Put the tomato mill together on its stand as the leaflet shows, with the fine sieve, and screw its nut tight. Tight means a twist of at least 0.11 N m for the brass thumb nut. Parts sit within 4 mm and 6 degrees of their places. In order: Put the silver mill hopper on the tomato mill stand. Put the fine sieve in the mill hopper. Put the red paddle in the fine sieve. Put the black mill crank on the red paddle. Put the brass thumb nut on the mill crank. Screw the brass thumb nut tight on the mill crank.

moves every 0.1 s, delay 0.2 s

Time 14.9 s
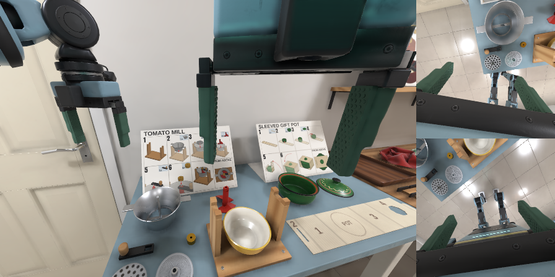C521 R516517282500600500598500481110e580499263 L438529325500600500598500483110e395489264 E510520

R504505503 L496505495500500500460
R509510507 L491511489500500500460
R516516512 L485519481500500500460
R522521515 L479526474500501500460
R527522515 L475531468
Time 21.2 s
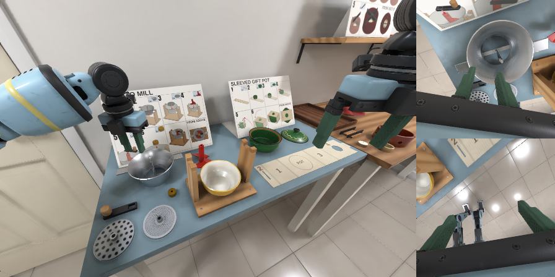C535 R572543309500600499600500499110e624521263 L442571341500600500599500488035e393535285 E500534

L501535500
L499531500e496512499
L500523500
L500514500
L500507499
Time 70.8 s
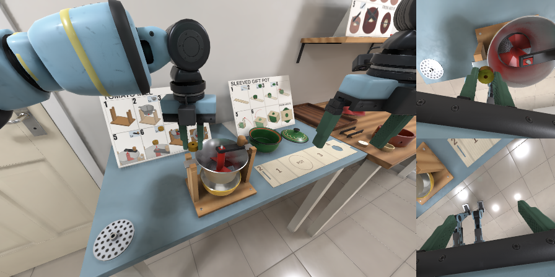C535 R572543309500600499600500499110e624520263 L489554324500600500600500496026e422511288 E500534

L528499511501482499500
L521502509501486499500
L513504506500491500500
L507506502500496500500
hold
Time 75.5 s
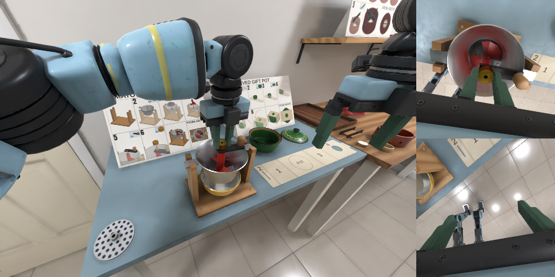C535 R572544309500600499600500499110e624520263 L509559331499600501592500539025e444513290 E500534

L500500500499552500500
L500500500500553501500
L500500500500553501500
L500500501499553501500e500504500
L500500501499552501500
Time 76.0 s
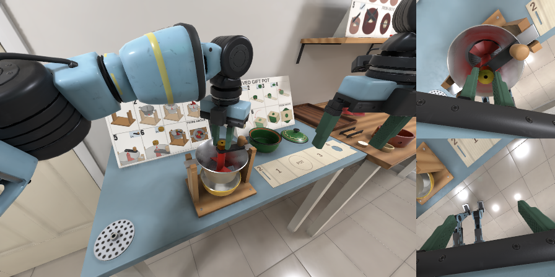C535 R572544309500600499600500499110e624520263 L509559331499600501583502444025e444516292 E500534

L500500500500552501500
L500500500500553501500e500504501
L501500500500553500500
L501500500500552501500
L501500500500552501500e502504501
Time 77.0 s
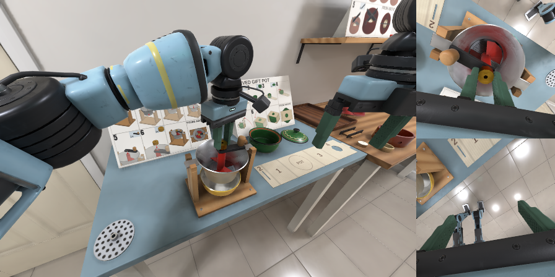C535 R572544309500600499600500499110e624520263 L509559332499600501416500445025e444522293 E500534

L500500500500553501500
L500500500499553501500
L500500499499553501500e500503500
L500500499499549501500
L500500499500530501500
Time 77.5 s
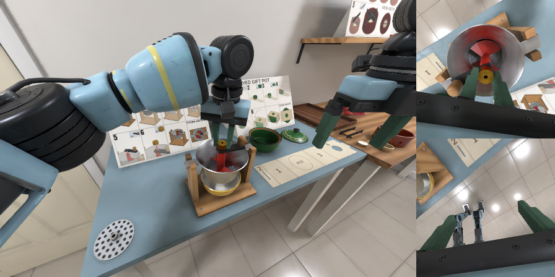C535 R572544309500600499600500499110e624520263 L509559331499600501405498530025e445524294 E500534

L500500500500511500500
hold
hold
L499500500500500500515
L499500500500500500510
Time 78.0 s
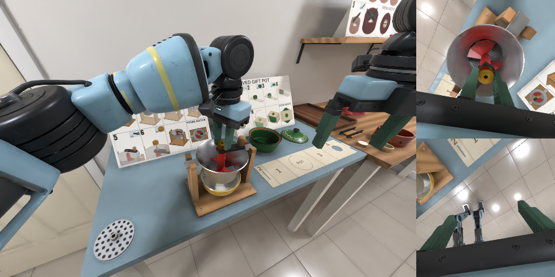C535 R572544309500600499600500499110e624520263 L509559331499600501429499570025e445524294 E500534

hold
hold
L501500500500496500500
L500500500500478500500e500496499
L500500500500459500500
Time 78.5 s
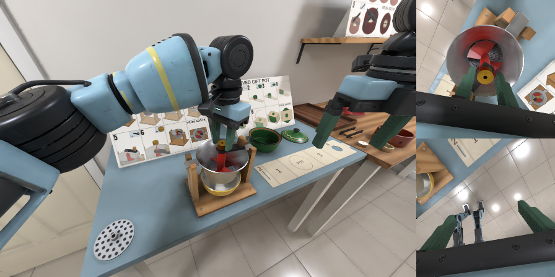C535 R572544309500600499600500499110e624520263 L509559331499600501429499570035e445524294 E500534

L500500500501450500500
L500500500501448499500e499496500
L500500500500447499500
L499500500500447500500
L500501499500448500500e500497499
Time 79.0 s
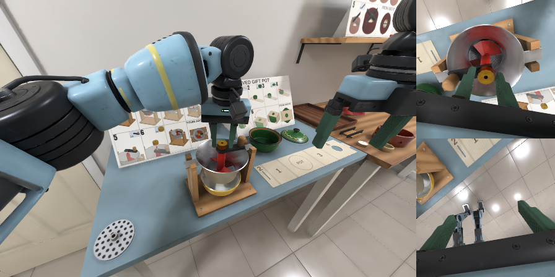C535 R572544309500600499600500499110e624520263 L509559331499600501400499508035e445523294 E500534

L500500500500448500500
L500499500500447499500e500494499
L500500500501447500500
L500500500501448500500
L500500500500448500500e500496498
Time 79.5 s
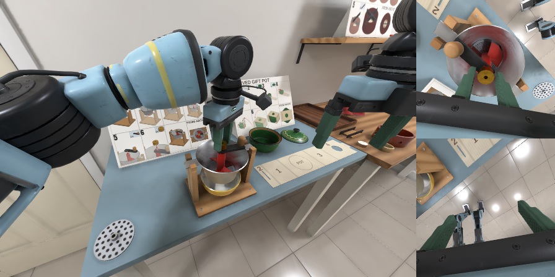C535 R572544309500600499600500499110e624520263 L509559331499600501439500421035e444521293 E500534

L500499500500448499500
L500499500500448499500e500493498
L500500500500447500500
L500500500500447500500
L500500500500448500500e499494497
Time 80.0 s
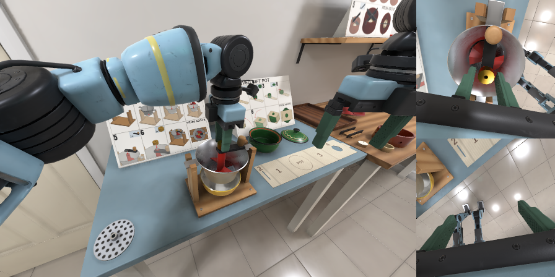C535 R572544309500600499600500499110e624520263 L509559331499600501531501405035e444518292 E500534

L500500500501448499500
L500500500501448499500
L499500500500448500500e501495498
L499500500500447500500
L500500500500447499500e500492497
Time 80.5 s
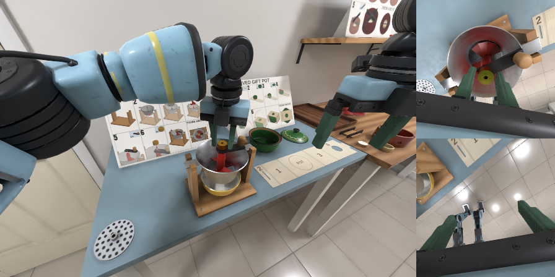C535 R572544309500600499600500499110e624520263 L509559331499600501598501483035e444516292 E500534

L500500500500448499500
L500499500501448500500
L501500500501448500500e502494497
L500500500500448499500
L499499500500447499500e501491496
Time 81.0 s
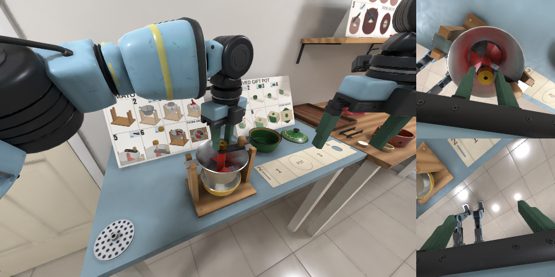C535 R572544309500600499600500499110e624520263 L509559331498600501569500572035e445512290 E500534

L499500500500451500500
L500500500500469500500
hold
hold
L500500500500500500486
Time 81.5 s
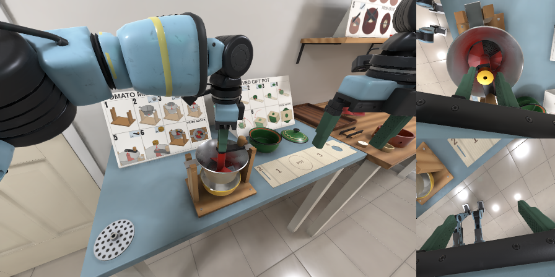C535 R572544309500600499600500499110e624520263 L509559331499600501499499600035e445509288 E500534

hold
hold
hold
L500500500500504500500
L500500500500522500495
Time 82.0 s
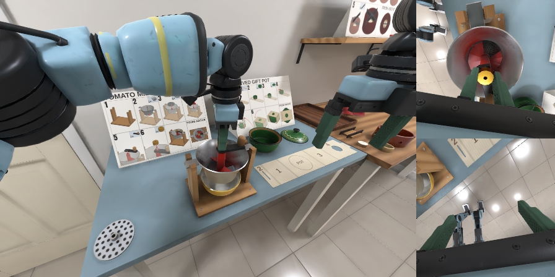C535 R572544309500600499600500499110e624520263 L509559331499600501499499600025e445509288 E500534

L500500500500542500500e498504502
L500500500500551500500
L500500500499553501500
L500500500499553501500e500507503
L500500500499550500500
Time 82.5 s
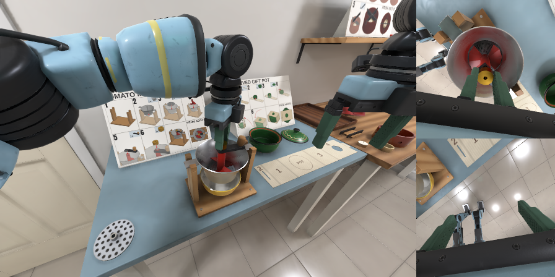C535 R572544309500600499600500499110e624520263 L509558331499600501549499587025e445511289 E500534

L500500499499538500500
L500500499500525501500
L500500499500519501500
L500500499499518501500
L500500500499518501500e502500499
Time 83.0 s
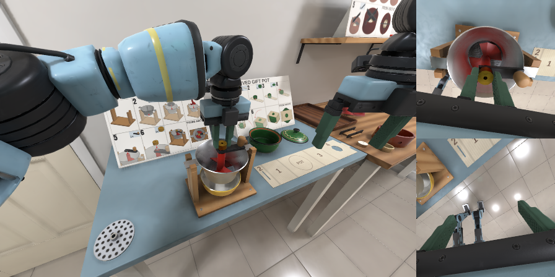C535 R572544309500600499600500499110e624520263 L509559331499600502597501525025e444514291 E500534

L500500500500520501500
L500500500500532501500
L500500500499545501500
L499500500499551501500e501505502
L499500500500552501500
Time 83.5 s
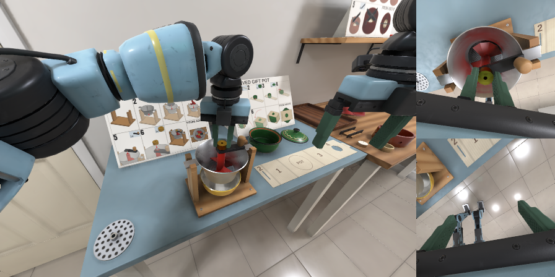C535 R572544309500600499600500499110e624520263 L509559331499600501597501477025e444515291 E500534

L499500500500553501500e500503501
L500500500500553501500
L500500500500553501500
L500500500500553501500e501503501
L500500500500553501500
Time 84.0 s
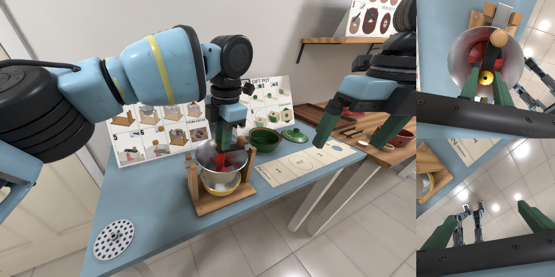C535 R572544309500600499600500499110e624520263 L509559331499600501544501410025e444518292 E500534

L500500500500553501500
L500500500500553501500e501503501
L500500501500553500500
L500500501500553500500
L500500501500553501500e500503500
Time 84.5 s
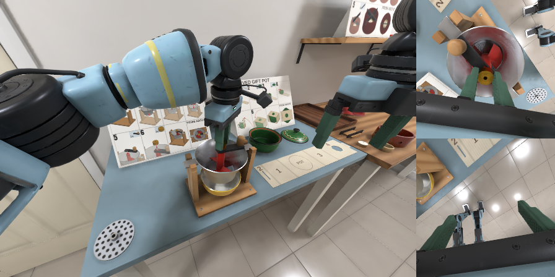C535 R572544309500600499600500499110e624520263 L509559331499600501440500420025e444521293 E500534

L500500501500553501500
L500500501500553501500
L500500501500553501500e501501500
L500500501500553501500
L500500501500553501500
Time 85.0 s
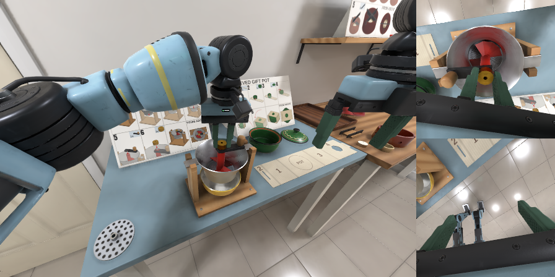C535 R572544309500600499600500499110e624520263 L509559331499600501400499506025e444523294 E500534

L500500501500549501500
L500500500500531500500
hold
hold
L501500500500500500500
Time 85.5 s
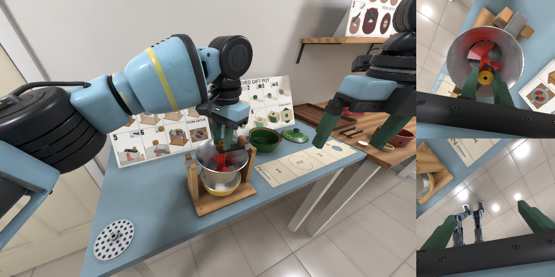C535 R572544309500600499600500499110e624520263 L509559331499600501432499574025e444525294 E500534

hold
hold
L500500500500500500515
L500500500500500500510
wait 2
L500500500500496500500e500495499
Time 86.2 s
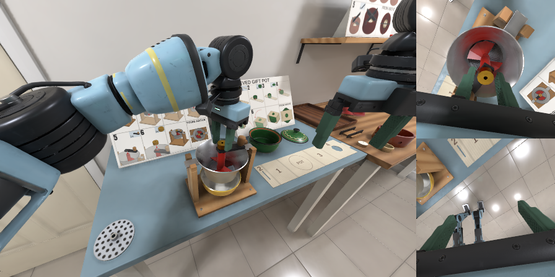C535 R572544309500600499600500499110e624520263 L509559331499600501432499574035e445525294 E500534

L500500500500478500500
L500500500500459500500
L500500500500450500500
L500500500500448500500e500497499
L500500500501447500500
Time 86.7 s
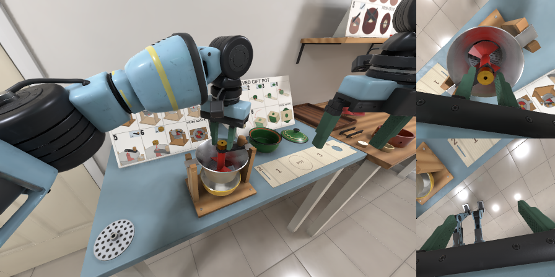C535 R572544309500600499600500499110e624520263 L509559331499600501409499541035e445524294 E500534

L499500500501447500500e499495499
L500500500500448499500
L500499500500448499500
L500500500500447500500e500494498
L500500500500447500500
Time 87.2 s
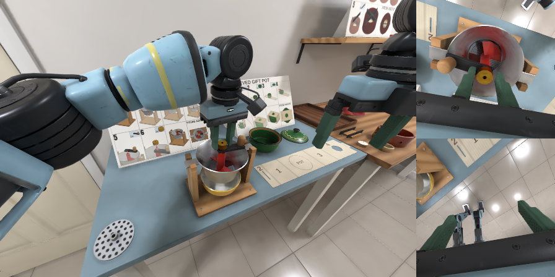C535 R572544309500600499600500499110e624520263 L509559331499600501415500447035e444522294 E500534

L500500500501448500500
L500500500500448500500e500495498
L500500500500448499500
L500499500500448499500
L500500500500447500500e500495498
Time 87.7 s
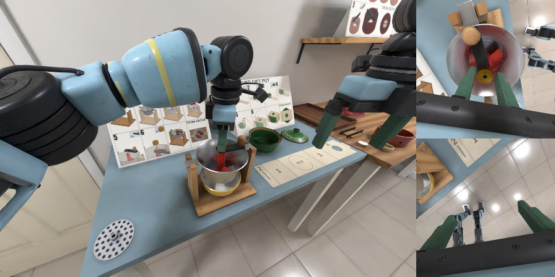C535 R572544309500600499600500499110e624520263 L509559331499600501488501401035e444520293 E500534

L500500500500447500500
L500500500500448500500
L500500500500448500500e500494497
L500500500501448500500
L500499500501447500500
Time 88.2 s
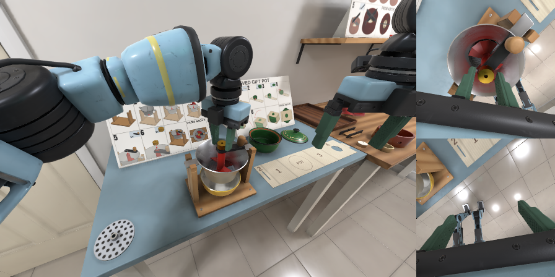C535 R572544309500600499600500499110e624520263 L509559331499600500582501442035e444518292 E500534

L500499500500447499500e500493497
L500500500500448499500
L500500500500448499500
L500500500501448500500e501493497
L500500500500447500500
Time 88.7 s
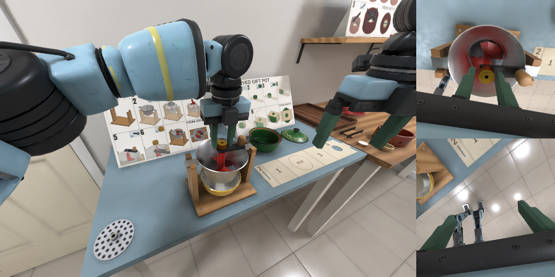C535 R572544309500600499600500499110e624520263 L509558331499600501593501536035e444514291 E500534

L500500500500447499500
L500500501501448499500e501491496
L499499501501452500500
L500500499500469500500
hold
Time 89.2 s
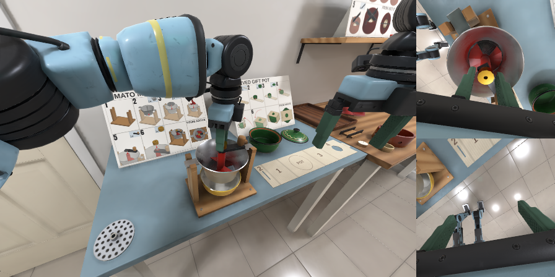C535 R572544309500600499600500499110e624520263 L509558331499600501523499597035e445510289 E500534

L500500500
L500500501500500500486
L500500500
hold
hold
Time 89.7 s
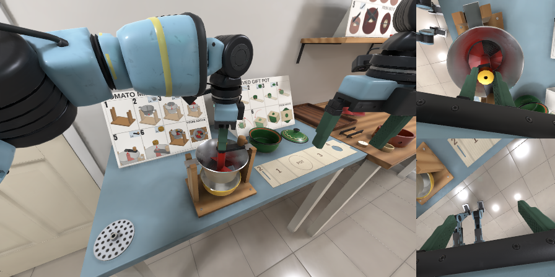C535 R572544309500600499600500499110e624520263 L509558331499600501504499600027e445509289 E500534

L500500500500504500500
L500500500500522500495
L500500500500542500500e498505503
L500500499499551501500
L500500499499552501500
L500500500499552500500e499507503
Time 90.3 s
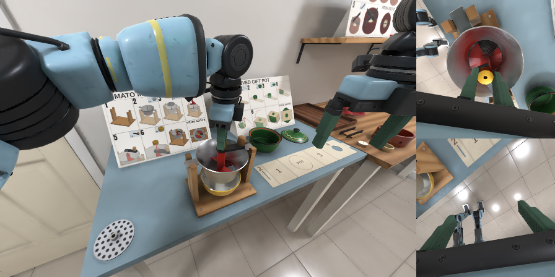C535 R572544309500600499600500499110e624520263 L509558331499600501526499597025e445511289 E500534

L500500500499550500500
L500500500500538501500
L500500499500525501500
L499500499500519500500e500500501
L499500500499517500500
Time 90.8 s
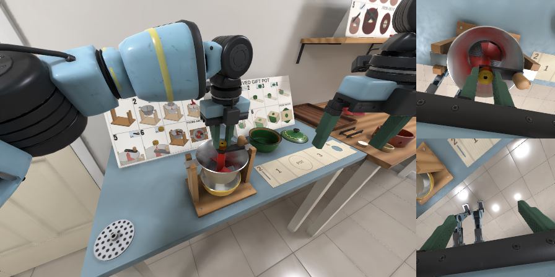C535 R572544309500600499600500499110e624520263 L509559332499600501595501531025e444514291 E500534

L500500500500517501500
L500500500500520501500
L500500499500532501500
L500500499499544501500e501503501
L500500500499551501500
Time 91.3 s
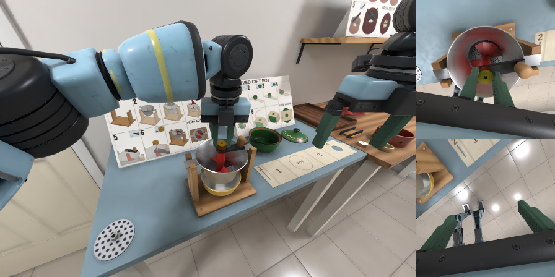C535 R572544309500600499600500499110e624520263 L509559331499600501600501496025e444515291 E500534

L500500500500553501500
L500500500500552501500e501503501
L500500500500552501500
L500500500500552501500
L500500500500553501500
